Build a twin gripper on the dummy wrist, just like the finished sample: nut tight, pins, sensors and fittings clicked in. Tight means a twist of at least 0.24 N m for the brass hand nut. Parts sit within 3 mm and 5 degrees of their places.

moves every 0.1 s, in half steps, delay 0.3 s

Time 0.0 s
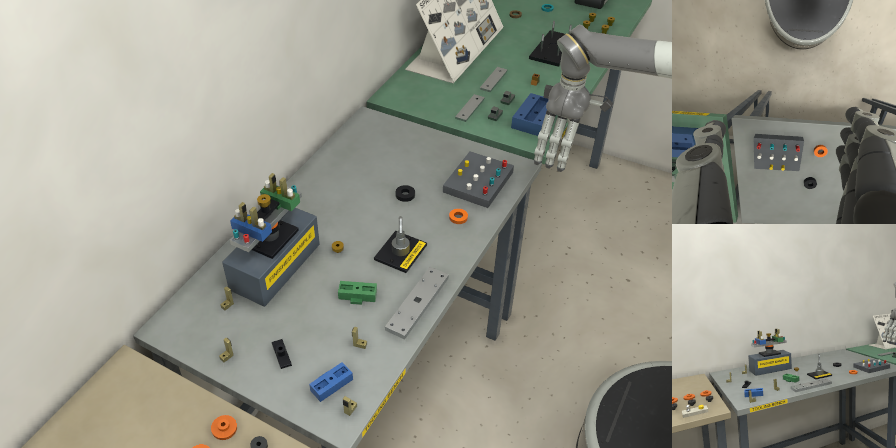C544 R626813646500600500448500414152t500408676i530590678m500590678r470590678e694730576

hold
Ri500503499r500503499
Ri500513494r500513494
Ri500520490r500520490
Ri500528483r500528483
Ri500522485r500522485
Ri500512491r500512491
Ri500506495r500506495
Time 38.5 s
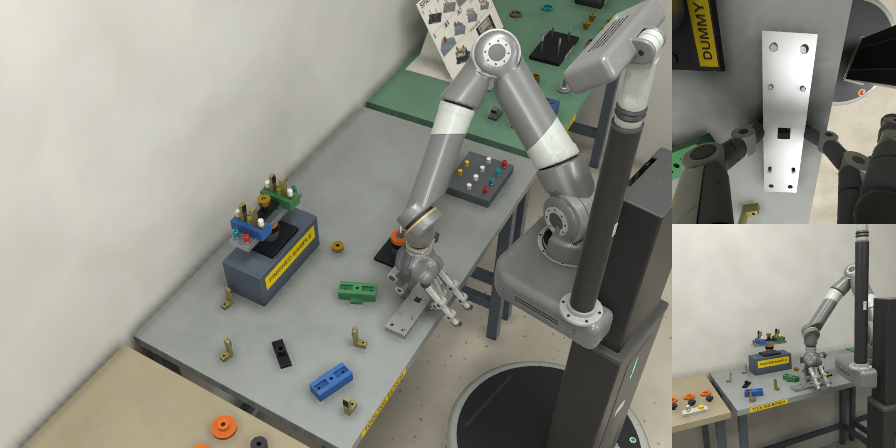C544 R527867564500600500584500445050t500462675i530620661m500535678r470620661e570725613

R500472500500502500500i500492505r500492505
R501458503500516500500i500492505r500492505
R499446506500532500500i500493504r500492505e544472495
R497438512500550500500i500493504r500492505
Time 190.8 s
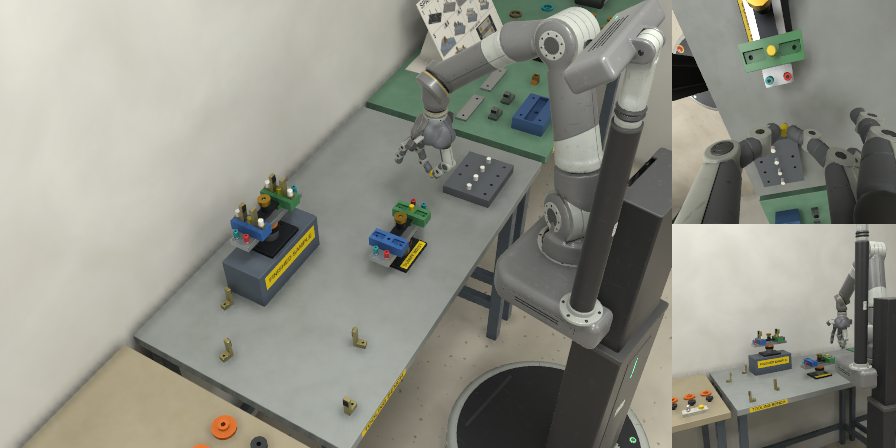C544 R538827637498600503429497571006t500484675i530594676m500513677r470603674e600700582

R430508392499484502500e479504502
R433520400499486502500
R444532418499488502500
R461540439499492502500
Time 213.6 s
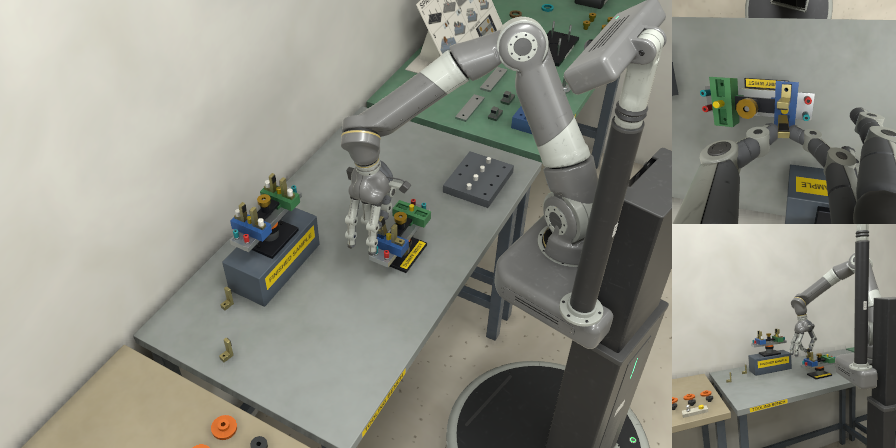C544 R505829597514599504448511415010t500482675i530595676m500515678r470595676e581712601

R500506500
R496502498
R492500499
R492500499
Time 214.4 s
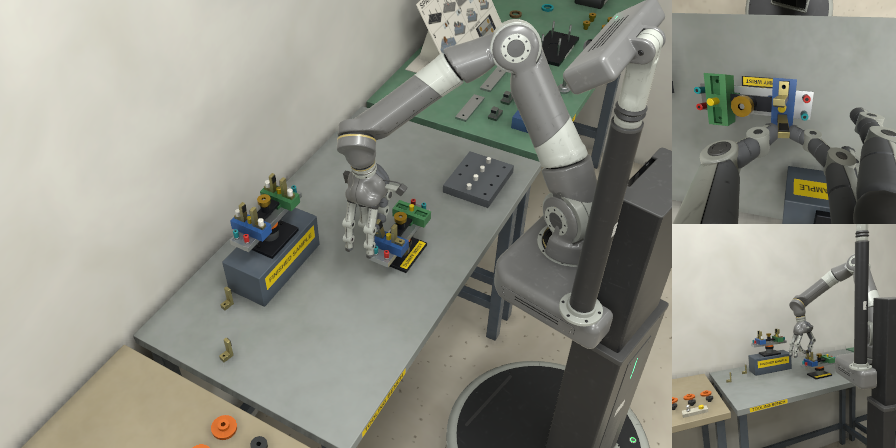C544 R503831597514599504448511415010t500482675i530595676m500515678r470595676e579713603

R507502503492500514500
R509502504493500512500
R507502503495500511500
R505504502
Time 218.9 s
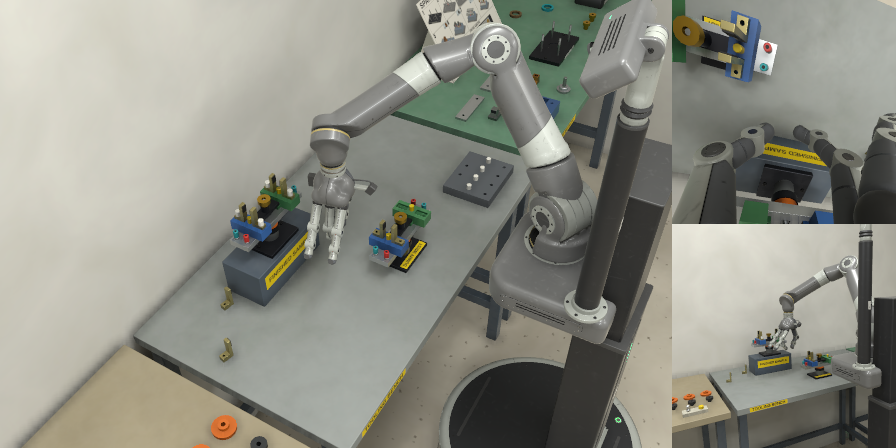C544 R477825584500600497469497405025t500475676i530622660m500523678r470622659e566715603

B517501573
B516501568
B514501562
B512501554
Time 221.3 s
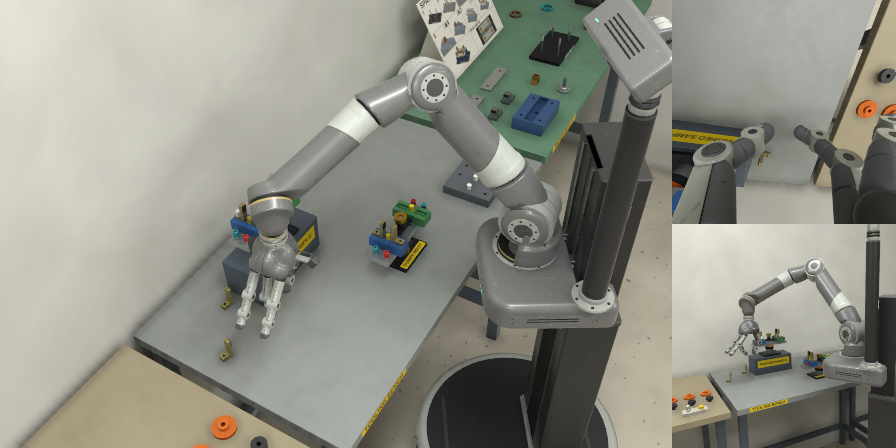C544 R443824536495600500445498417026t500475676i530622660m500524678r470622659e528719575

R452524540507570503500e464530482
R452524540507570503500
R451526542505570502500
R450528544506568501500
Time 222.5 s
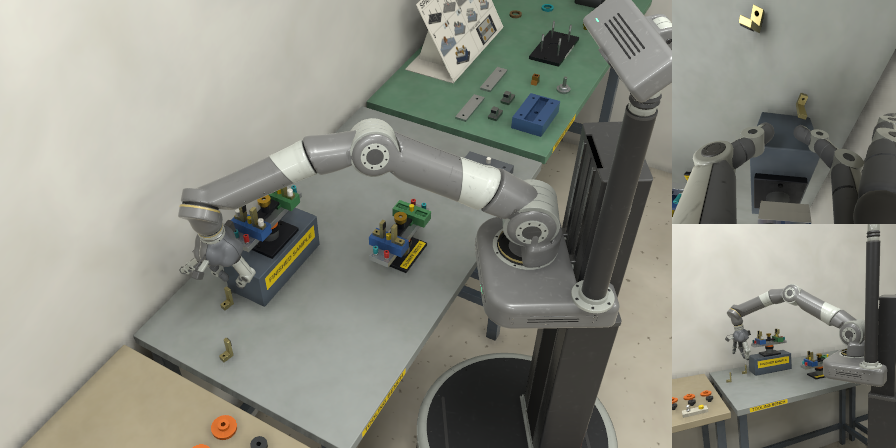C544 R410844566510599513417501556026t500475676i530622660m500524678r470622659e498756566

R497510503
hold
hold
hold
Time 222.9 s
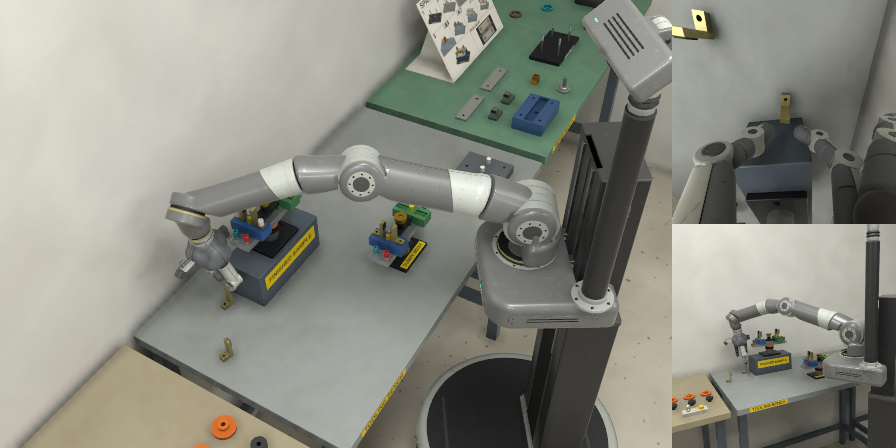C544 R406850569512598513427500568026t500475676i530622660m500524678r470622659e495765565

hold
hold
hold
hold
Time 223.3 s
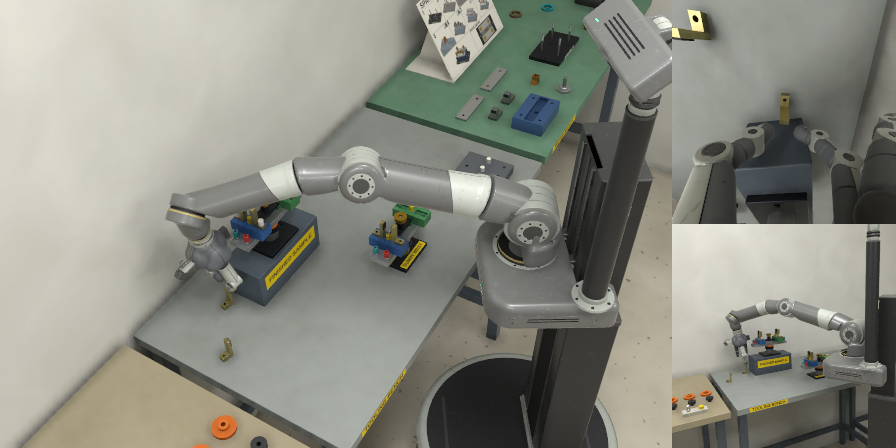C544 R406850569512598513427500568026t500475676i530622660m500524678r470622659e495765565

hold
R498500499
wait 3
R500508500500502500500
R500516500
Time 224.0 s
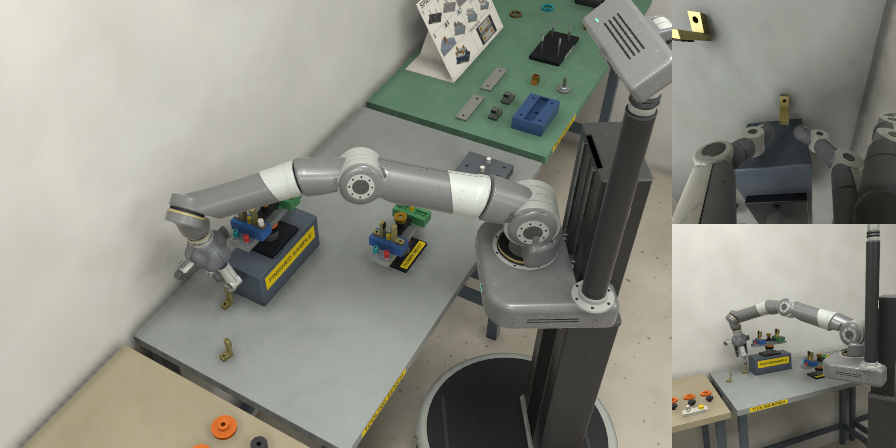C544 R405850569512598513427500568026t500475676i530622660m500524678r470622659e494766565

R500528500500502500500
R502532501t500503501i500503497m500495500r500503498
R502528501t500504501m500494500
R500518500t500505500
Rt500506500m500494500
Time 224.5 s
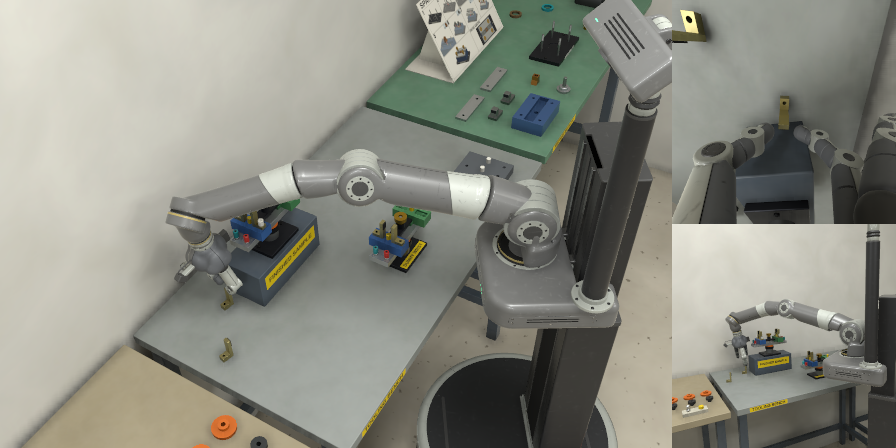C544 R405854569512598513428500569026t500475676i530622660m500524678r470622659e494767565

R500502500t500506500m500494500
Rt500506500m500494500
Rt500504498i500503497m500493497r500499501
Rt500509495i500500499m500483492r500494505
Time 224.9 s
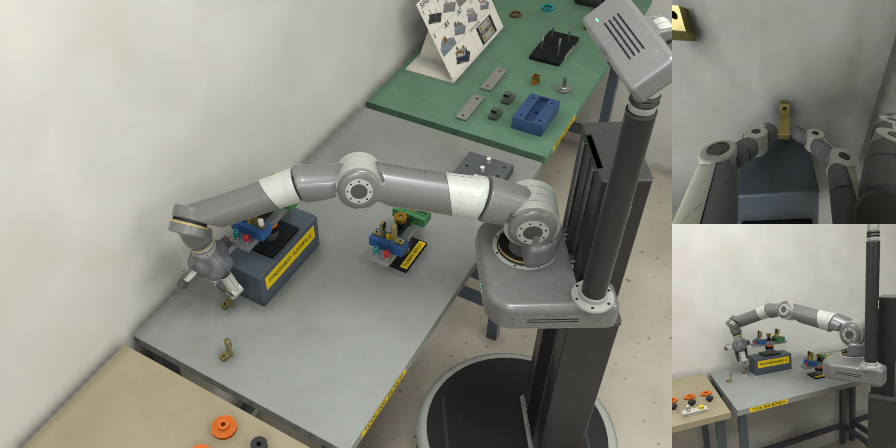C544 R406858569512598513428500569014t500480676i530621660m500517679r470624657e494769565

Rt500515493i500496503m500474487r500493506
Rt500517492i500494505m500474487r500492506
Rt500517493i500494504r500492506
R500496500t500517493i500496503m500473487r500492506
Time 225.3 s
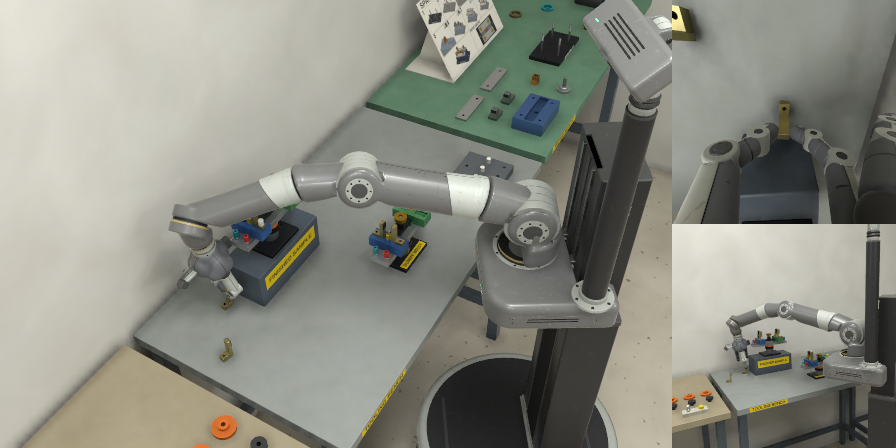C544 R406858569512598513428500569011t500481676i530618662m500515678r470622659e494769565

R500484500i500497502r500492505
R500466500t500517493i500495503r500492505
R500436500i500497502r500492505
R500408500i500497502r500492505
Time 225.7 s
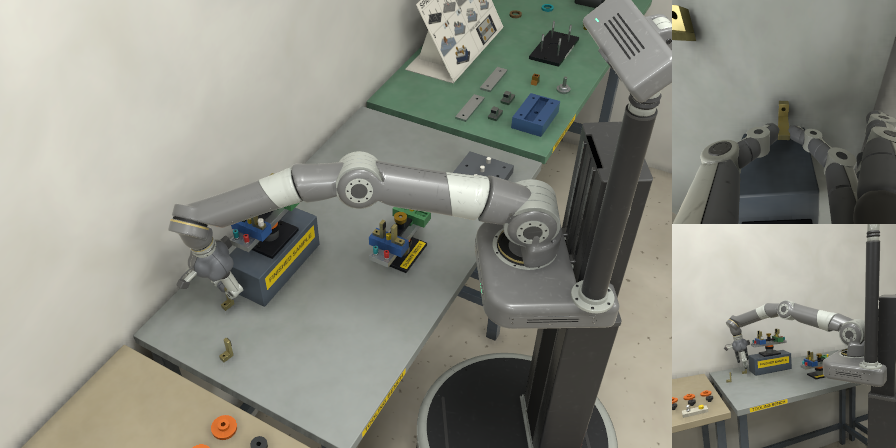C544 R406858569512598513428500569010t500482675i530611668m500515678r470612667e494768565

R500382500i500496502r500492505
R502376501i500498501r500492504
R502400501i500498501
R502432501i500497502
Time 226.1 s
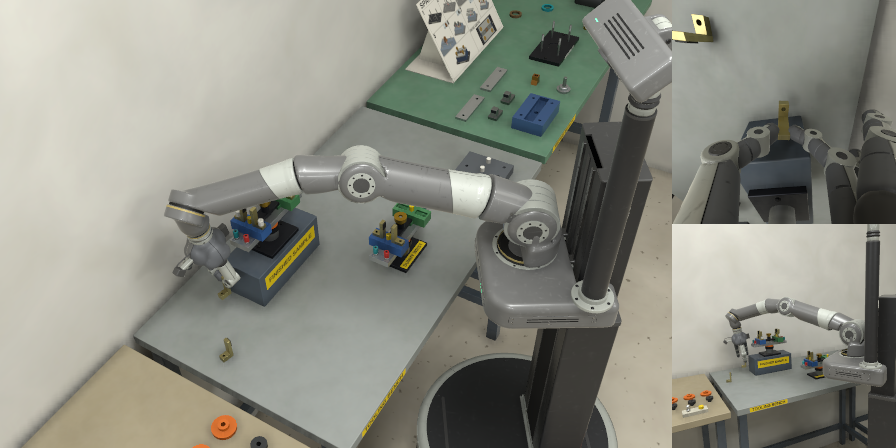C544 R405842569512598513428500569010t500482675i530607671m500515678r470602673e496761563

R500448500
R502448501
R503452499i500500499r500499500e488546493
R503470497e492536494
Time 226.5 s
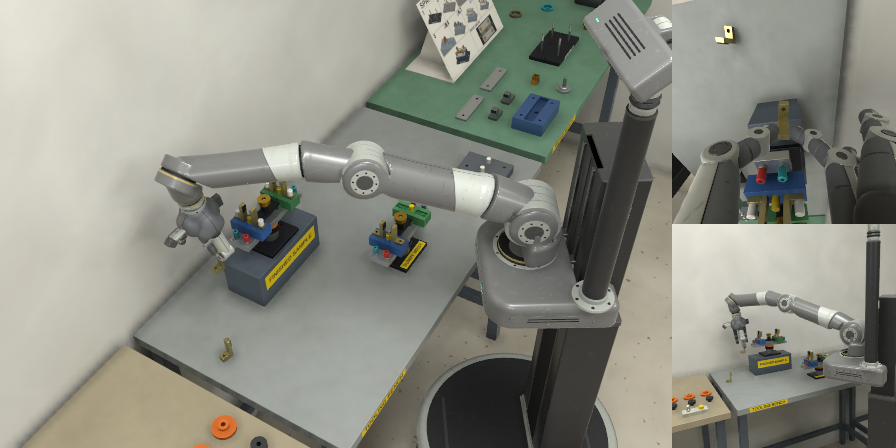C544 R405821570511599513428499569010t500482675i530603673m500515678r470596676e496761561

R504492502i500500499e499514497
Ri500496502e503502499
Ri500494503
hold
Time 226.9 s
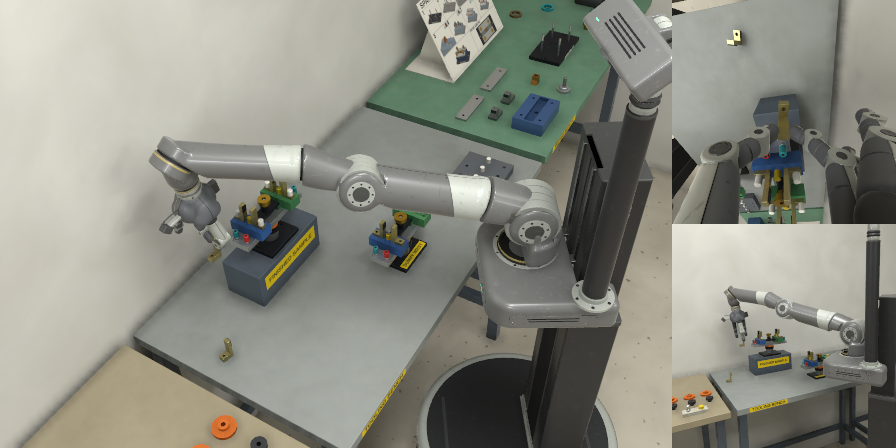C544 R405813569511599512428499569010t500482675i530601673m500515678r470595676e494768560

hold
R506494496e514462504
R515486491e527422508
R529474484e541400512
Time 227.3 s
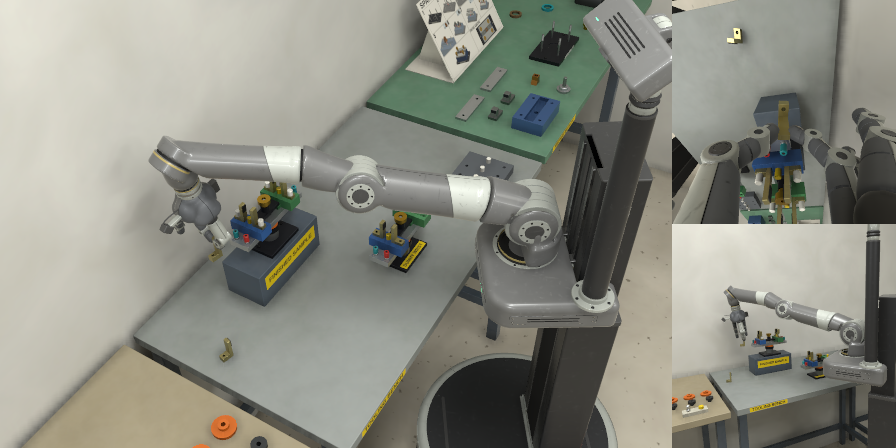C544 R406813569512598513428500569010t500482675i530596676m500515678r470595676e494767560

R538468479e549400513
R549462482e558400512
R565458487499502502500e566396518
R580456492498504499500e576400525
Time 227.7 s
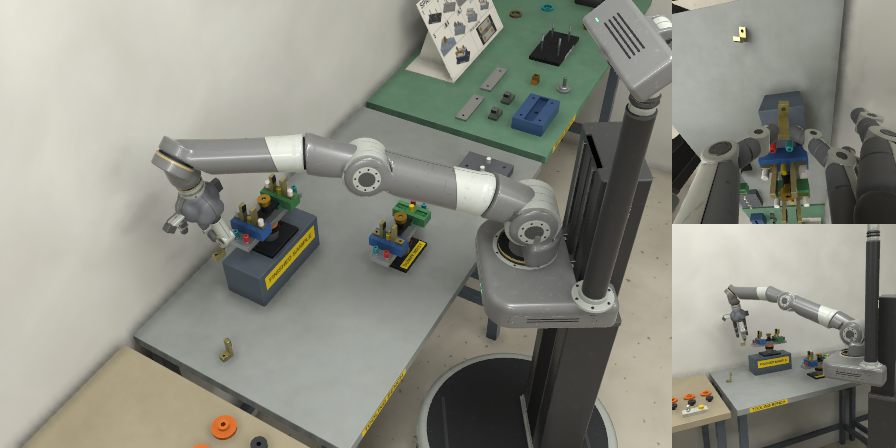C544 R410809567512598513428500569010t500482675i530596676m500515678r470595676e501748562

R597456504499510497500
R605462516499518497500
R608468528500526496500
R606476538498534495500
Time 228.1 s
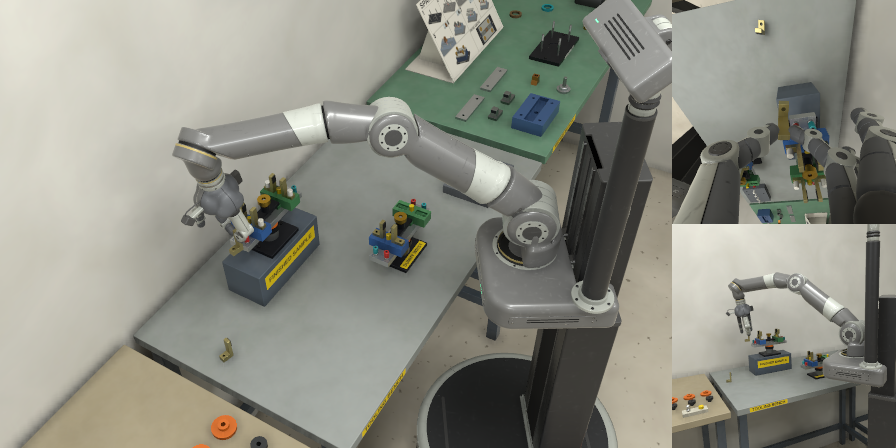C544 R425801564512599512429500571010t500482675i530596676m500515678r470595676e518726566

R597484547496538494500
R593488552497540492500
R590492553499542493500
R586496553498544495500
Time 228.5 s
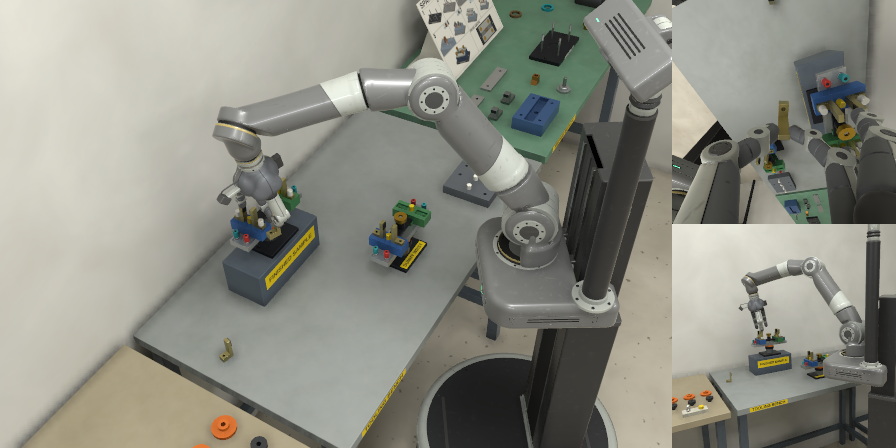C544 R449794570515598509446501584010t500482675i530596676m500515678r470595676e538710569

R584500557496546494500
R583504561496546494500
R580508562496546494500
R580510562496546494500
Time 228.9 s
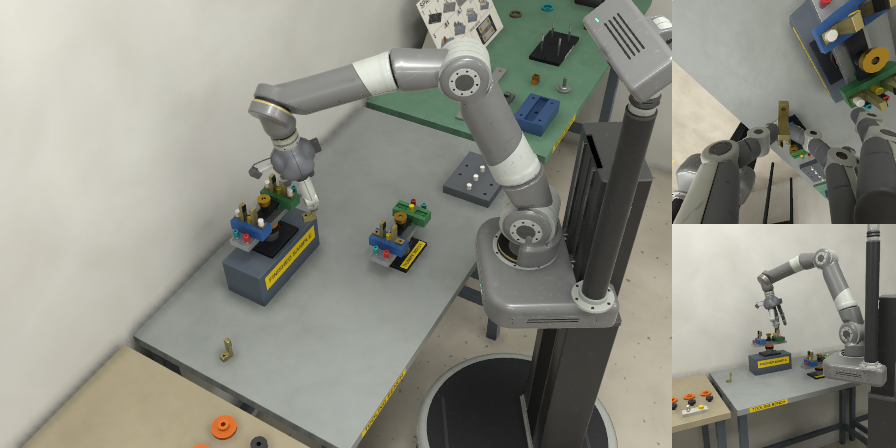C544 R469793582520598501476504597010t500482675i530596676m500515678r470595676e552703570

R579514563495544496500
R580518566495542496500
R580522566497540497500
R579528568497538497500
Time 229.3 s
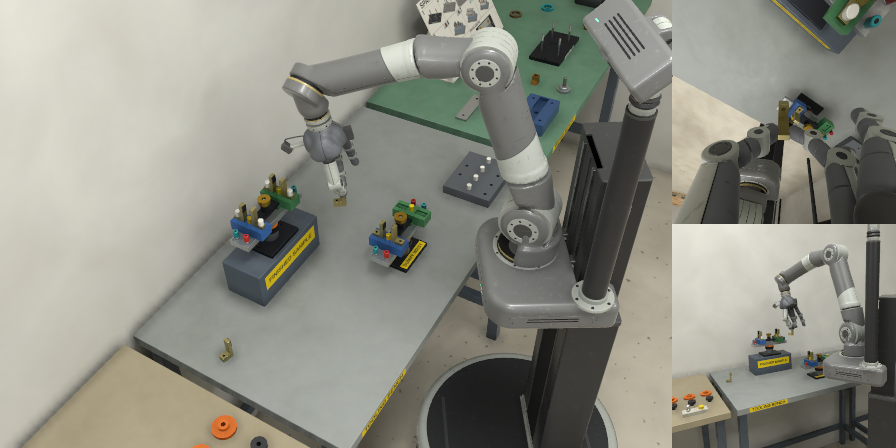C544 R487795595522597490512507599010t500482675i530596676m500515678r470595676e563700570

R580536571496532498500
R578546572498526499500
R573556567499520497500
R565564560499514497500
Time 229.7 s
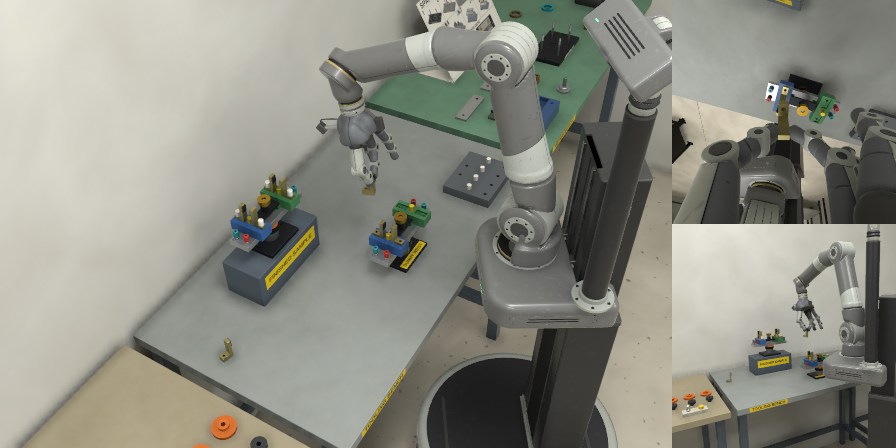C544 R505801609519596481541510591010t500482675i530596676m500515678r470595676e569699572

R548572545
R531572529
R514562513e486510527
R503550503
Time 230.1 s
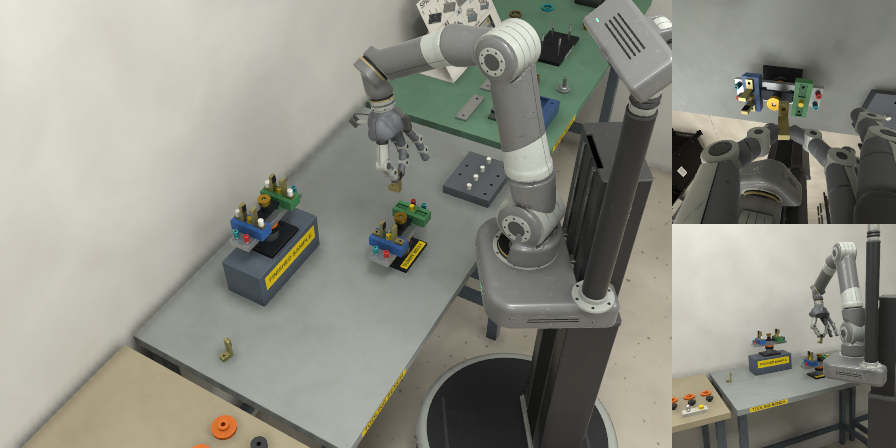C544 R520814623517596476553511584010t500482675i530596676m500515678r470595676e567700578

R500532500
R500518500502500501500
R500508500
hold
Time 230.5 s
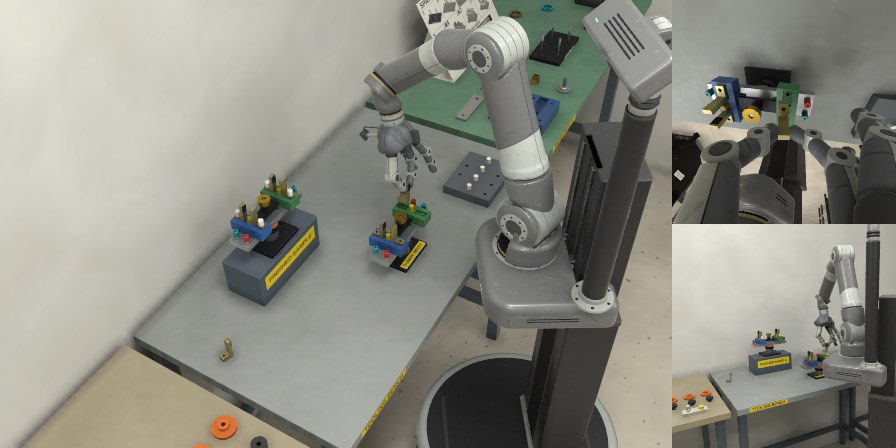C544 R523826626517596476553511584010t500482675i530596676m500515678r470595676e564702582

hold
Ri500499500m500472486
hold
hold
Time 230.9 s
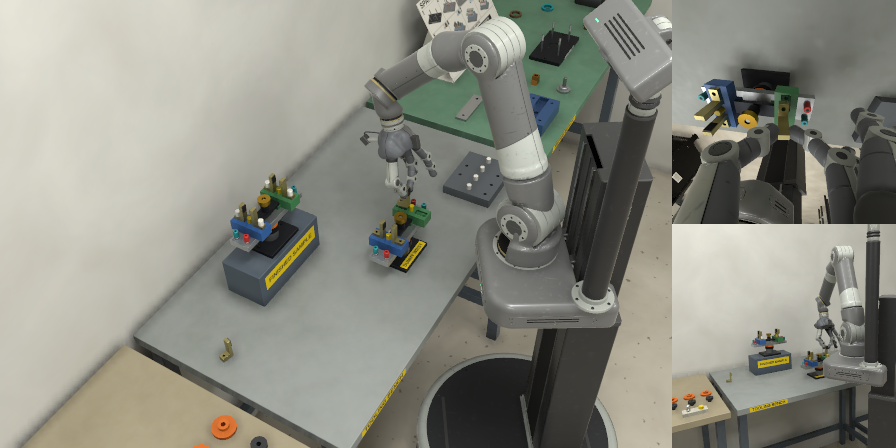C544 R523829626517596477553511584010t500482675i530596676m500515678r470595676e563702583

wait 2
R499502502500504500500
R497504501500506500500
R497506501
R499508502
R502508501
